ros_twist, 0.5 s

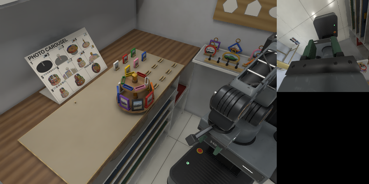R 392 -11 246, 0 0 -100, -5 -100 0, 45. Base. Camera 767 74 770, -47 -55 -69, -75 66 -1

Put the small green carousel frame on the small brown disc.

twist: {linear: {x: 0.000, y: -0.002, z: 0.001}, angular: {x: 0.00, y: 0.00, z: -0.02}}
gripper: {position: 0.045}
cmd_vel: {linear: {x: -0.146, y: 0.019}, angular: {z: -0.536}}
